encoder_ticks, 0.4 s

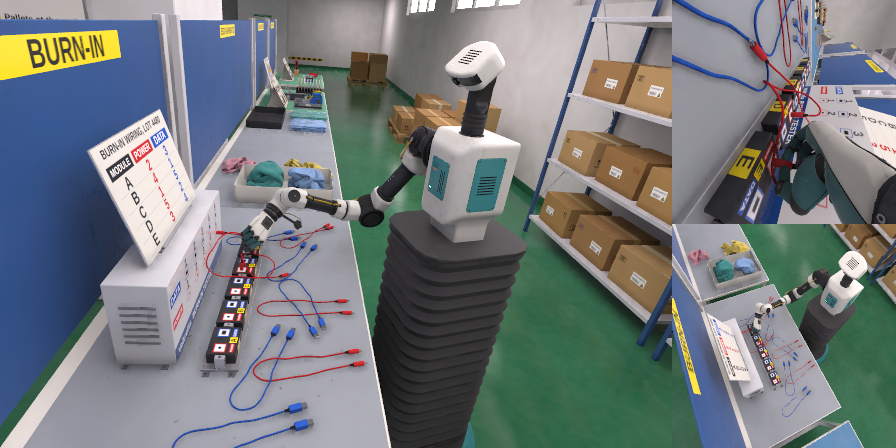R joints 17 22 92 53 -59 -94, 586 -301 902, 70 -18 -69, 25 97 1, 0, tips 15 36 106, 18 56 109, 7 45 63, -10 42 56, -22 41 51. Torso joints 402. Base. Camera 712 933 1619, -31 -84 -44, -95 31 8
2241,2303,3095,2647,1371,978,0,15,36,106,18,56,109,7,45,63,-10,42,56,-22,41,51,402,0,0,2048

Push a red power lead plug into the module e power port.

2236,2302,3078,2652,1377,965,0,20,53,96,23,38,96,7,44,63,-10,42,56,-21,41,51,401,0,0,2048
